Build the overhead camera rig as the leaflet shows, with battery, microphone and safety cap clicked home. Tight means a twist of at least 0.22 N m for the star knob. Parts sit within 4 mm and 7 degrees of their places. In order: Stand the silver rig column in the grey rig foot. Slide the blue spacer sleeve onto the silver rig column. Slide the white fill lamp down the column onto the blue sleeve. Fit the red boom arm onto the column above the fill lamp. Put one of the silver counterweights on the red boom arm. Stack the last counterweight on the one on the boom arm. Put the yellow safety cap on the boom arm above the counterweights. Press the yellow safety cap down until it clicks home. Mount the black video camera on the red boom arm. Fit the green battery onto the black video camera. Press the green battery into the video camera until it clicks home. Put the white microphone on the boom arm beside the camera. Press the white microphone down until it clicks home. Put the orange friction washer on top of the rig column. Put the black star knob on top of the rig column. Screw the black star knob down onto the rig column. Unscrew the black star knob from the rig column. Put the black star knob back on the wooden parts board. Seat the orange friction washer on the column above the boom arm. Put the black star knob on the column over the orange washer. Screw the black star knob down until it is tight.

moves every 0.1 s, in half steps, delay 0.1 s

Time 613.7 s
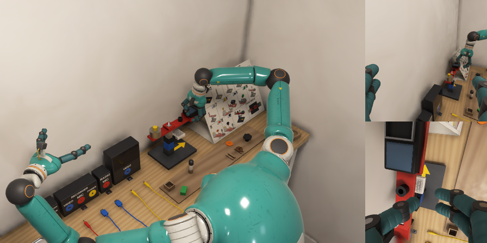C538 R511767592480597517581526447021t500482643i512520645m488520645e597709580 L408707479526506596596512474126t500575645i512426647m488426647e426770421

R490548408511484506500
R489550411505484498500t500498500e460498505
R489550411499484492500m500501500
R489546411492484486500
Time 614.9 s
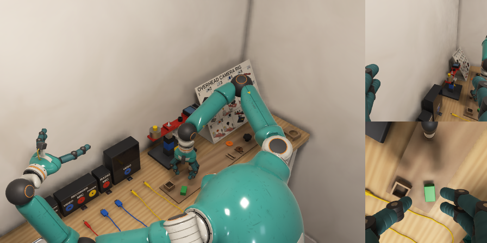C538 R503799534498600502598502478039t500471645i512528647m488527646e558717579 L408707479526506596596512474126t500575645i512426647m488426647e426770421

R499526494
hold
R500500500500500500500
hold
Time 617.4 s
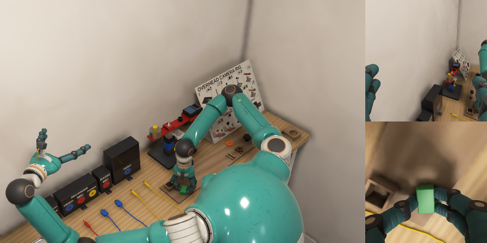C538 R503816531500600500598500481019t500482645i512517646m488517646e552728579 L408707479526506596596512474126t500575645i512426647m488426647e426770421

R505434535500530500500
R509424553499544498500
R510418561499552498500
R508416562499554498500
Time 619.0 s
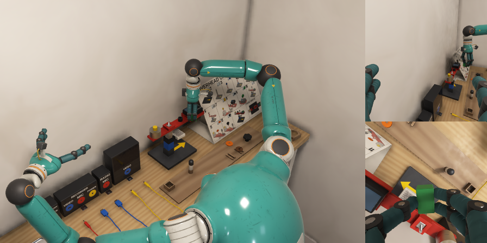C538 R512757587499600496487496401019t500482645i512517646m488517646e586703579 L408706479526506596596512474126t500575645i512426647m488426647e426770421

R516504605500554500500
R516500605500554500500
R516502600500552500500
R514506590502548499500
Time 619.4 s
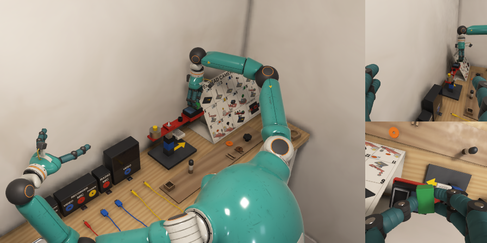C538 R516757610497600495449494414019t500482645i512517646m488517646e584706580 L408707479526506596596512474126t500575645i512426647m488426647e426770421

R510520561502538499500
R505532531503524501500
R502524510503512501500
hold
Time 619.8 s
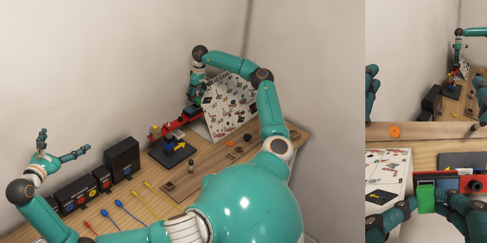C538 R518762621496600496429494430019t500482645i512517646m488517646e580709581 L408707479526507596596512474126t500575645i512426647m488426647e426770421

hold
hold
R496510502497500499500t500522490i500482492m500483493
R495520502496502500500t500534480i500471486m500472487
R496522500t500540473i500466481m500467483
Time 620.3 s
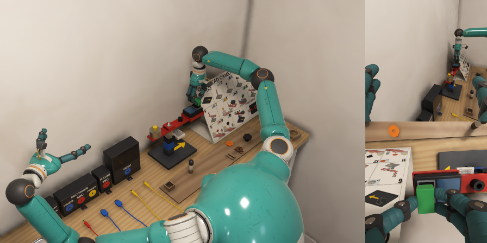C538 R517762621496600496429494430019t500482645i512517646m488517646e580710581 L408706479526506596596512474126t500575645i512426647m488426647e426770421

R497516499m500467482
R500514500i500466481
R501518502498500501500
R503522501495500504500
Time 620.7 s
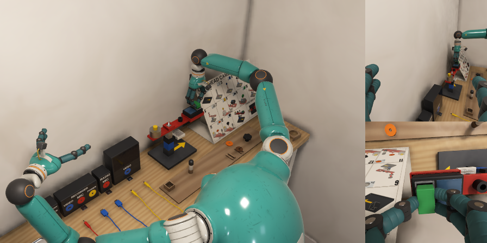C538 R517767622496600494428493431017t500483644i512517646m488517646e580712582 L408707479526506596596512474126t500575645i512426647m488426647e426770421

R503528503494500505500
R503536503494500505500
R503544503494498505500
R503554503493498503500
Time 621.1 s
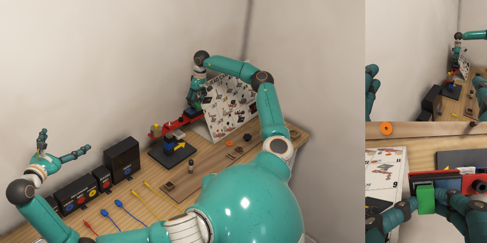C538 R517769622491599491428488431017t500483644i512516646m488516645e581714583 L408706479526506596596512474126t500575645i512426647m488426647e426770421

R505560502492500501500
R503558501
R500554500i500466484m500467484
R498540496500498491500
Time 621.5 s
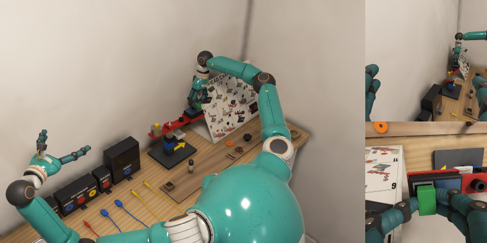C538 R518770623486598488429482432017t500484642i512517645m488517645e583715583 L408707479526506596596511474126t500575645i512426647m488426647e427770421

R496504506500500500500 L497502508500500500500
R497506508
hold
hold
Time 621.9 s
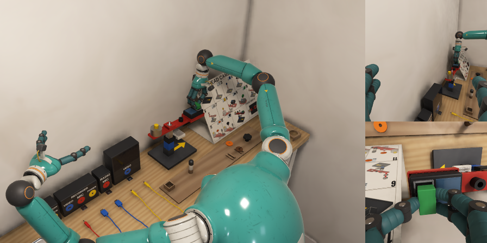C538 R517769623486598487429481432017t500484642i512518646m488518645e583715583 L407709479526507596596511474126t500575645i512426647m488426647e426771421

hold
R501512502
hold
R503508501
hold
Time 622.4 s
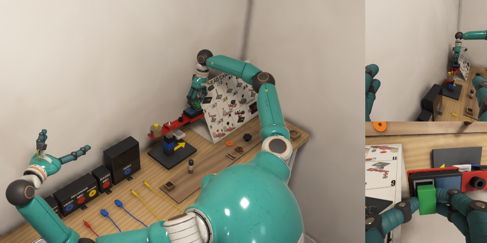C538 R517769623486598488429481432017t500484642i512518646m488518646e583715583 L408707479526506596596511474126t500575645i512426647m488426647e426770421

R503506503
R501504502t500537476i500465481m500465482
R501504502
hold
hold
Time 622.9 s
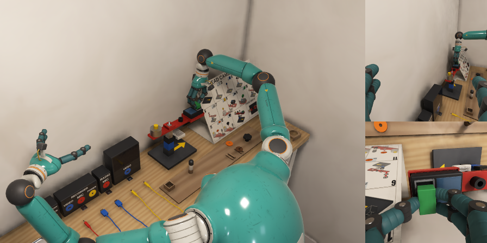C538 R517769623486598488429481432017t500484642i512518646m488518646e583715583 L408707479526506596596511474126t500575645i512426647m488426647e426770421

hold
R503500501499500498500
R503494501498500496500
R500494500499502494500
R499496498499502494500
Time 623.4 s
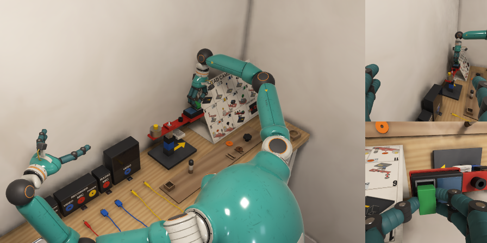C538 R518768623487598487429482432017t500484642i512518646m488518646e582715583 L408707480526506596596511474126t500575645i512426647m488426647e426770421

R501498497499502494500
R503498497498502495500 L498502501
hold
R500502500499500498500
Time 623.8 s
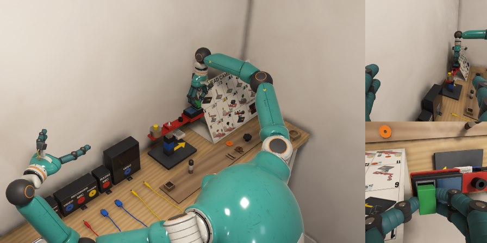C538 R518767623491599487427484433017t500484642i512518646m488518646e580714583 L407707480526506596596511474126t500575645i512426647m488426647e426770421

hold
hold
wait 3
R499504498
hold
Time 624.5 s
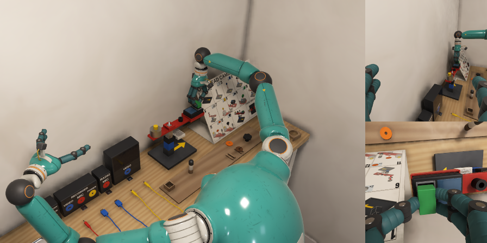C538 R518767623492599486427485434017t500484642i512518646m488518646e580714583 L407707480526506596596511474126t500575645i512426647m488426647e426770421

hold
hold
R500500500501500502500
R500500500502498504500
R500500500502498504500
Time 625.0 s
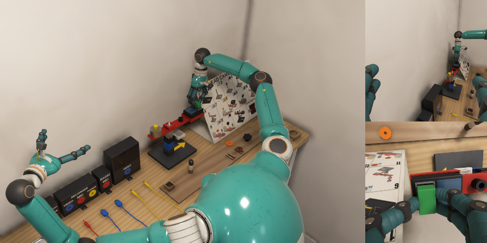C538 R518768623492599486427485434017t500484642i512518646m488518646e580714583 L407707480526506596596511474126t500575645i512426647m488426647e426770421

R500502500502500504500
R500506500
R500508500
R499508498
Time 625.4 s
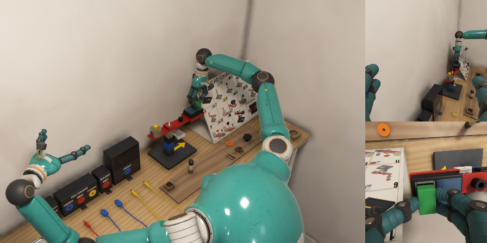C538 R518768623489599488428484433017t500484642i512518646m488518646e582714583 L407707480526506596596511474126t500575645i512426647m488426647e426770421

R499508498 L500500500
R500508500
hold
hold
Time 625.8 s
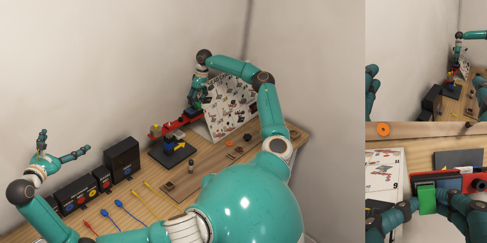C538 R518769623489599488428484433017t500484642i512518646m488518646e582714583 L408707480526506596596511474126t500575645i512426647m488426647e426770421

R499502498
R499500498t500530484i500473488m500473489
Rt500511496i500490497m500490497
Rt500499500i500501500m500501500
Rt500498500i500502500m500502500
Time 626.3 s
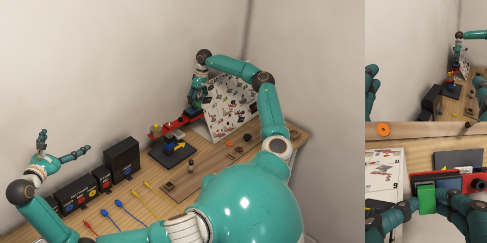C538 R518768623489599488428484433018t500483643i512518646m488518646e582714583 L407707480526507596596511474126t500575645i512426647m488426647e426770421

Rt500498500i500503500m500503500
R498500501t500498500i500503500m500503500
Rt500498500m500503500
Ri500503500m500503500
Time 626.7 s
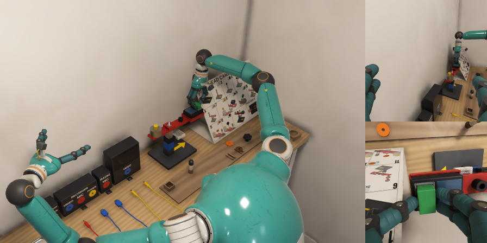C538 R518769623489599488428484433024t500480643i512521646m488521646e582714583 L407707480526507596596511474126t500575645i512426647m488426647e426770421

Rt500497501i500503500m500503500
Rt500496501i500503500
Rt500496502
Rt500496501m500501500
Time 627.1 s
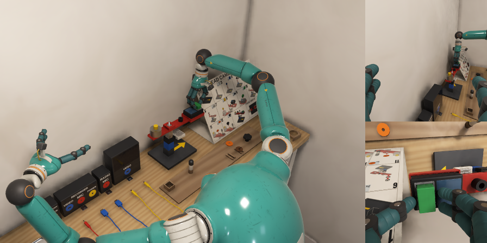C538 R518768623489599488428484433031t500477644i512525647m488525646e582714583 L407707480526506596596511474126t500575645i512426647m488426647e426770421

hold
R502500499504498498500
R502498499505498496500
R500496500505498496500
R500498500505500496500
